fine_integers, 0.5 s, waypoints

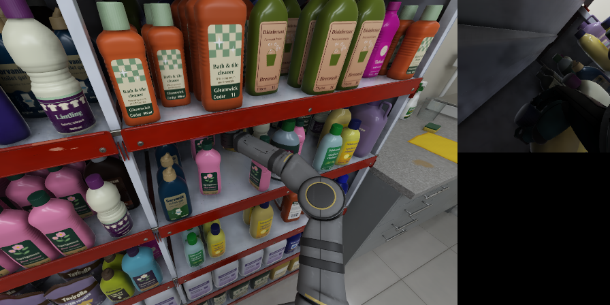R 746 4 1272, 96 26 7, 26 -96 -5, 37, tips 17 11 105, 20 59 105, 5 61 106. Base. Head -9 37. Camera 26 145 1573, 79 -13 -60, -16 -99 0
74551,366,127244,-19828,-2056,-21215,3656,1651,1081,10458,2036,5884,10540,454,6110,10590,0,0,0,-1581,6396

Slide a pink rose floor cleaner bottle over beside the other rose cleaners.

74507,327,127153,-19845,-2060,-21198,5813,1301,368,10443,2021,7463,10489,556,7415,10494,0,-2,-1,-1576,6385
